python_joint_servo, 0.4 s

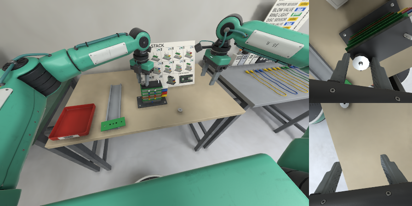R joints 116 64 -100 109 -75 100 -45, 520 -363 203, -1 0 -100, 100 0 -1, 72. L joints 97 9 -85 79 96 -97 -151, 610 -47 157, 0 1 -100, -67 -75 0, 39. Torso joints 528. Base. Camera 134 -17 498, 67 -13 -73, -19 -98 0
right.servo_j([2.023, 1.123, -1.742, 1.895, -1.309, 1.739, -0.792])
right.gripper.move(0.072)
left.servo_j([1.696, 0.157, -1.485, 1.378, 1.668, -1.701, -2.638])
left.gripper.move(0.039)
torso.move(0.528)
base.move(0.000, 0.000, 0.000)

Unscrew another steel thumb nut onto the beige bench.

left.servo_j([1.693, 0.156, -1.481, 1.376, 1.667, -1.704, -2.690])
left.gripper.move(0.000)
